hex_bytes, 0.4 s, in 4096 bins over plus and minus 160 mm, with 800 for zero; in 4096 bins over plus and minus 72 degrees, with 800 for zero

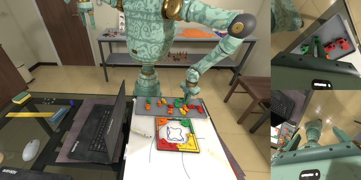R -289 183 873, 0 100 0, -65 0 76, 110. L 331 608 647, 0 100 -1, 53 -1 -85, 11. Base. Camera 1390, -2 63 78, 100 3 0

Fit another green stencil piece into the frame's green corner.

8008008008008008000007108F05DB80B8005DDF09800800800
